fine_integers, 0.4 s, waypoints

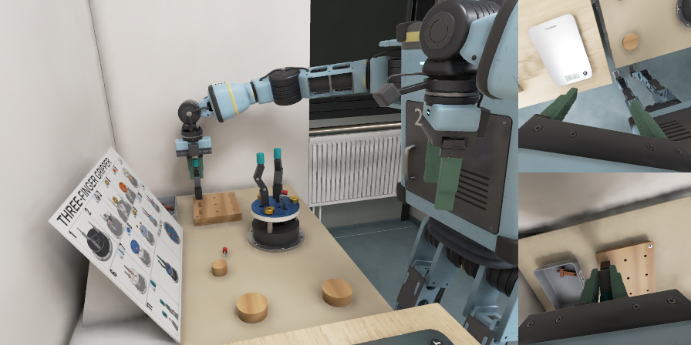R 567 -515 106, 0 0 -100, -100 9 0, 19. L 291 194 283, 0 0 -100, -57 -82 0, 94. Base. Camera 663 553 473, -26 -91 -33, -96 29 -4
56666,-51462,10567,21167,-23178,-45,1893,29071,19386,28341,-29971,9335,-28,9436,0,0,0

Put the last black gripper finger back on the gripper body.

56540,-50639,12893,20769,-23548,-35,0,29044,19414,28383,-29970,9336,-38,9436,-1,-3,0
